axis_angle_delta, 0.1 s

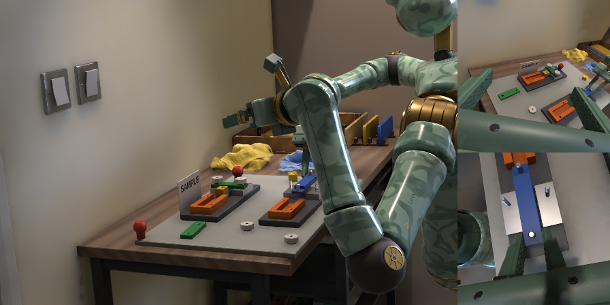R 447 -112 917, 0 54 -84, 100 0 0, 24. L 423 294 1134, 76 -60 -27, -62 -78 0, 110. Base. Camera -116 1630 1394, 40 -89 -22, -92 -40 -7

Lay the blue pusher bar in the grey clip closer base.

right position: 0.0 0.0 -0.4; rotation: 0.94 0.05 -0.35 0.1; gripper: 1.4
left position: 0.0 0.0 0.0
base: 0.0 0.0 0.0
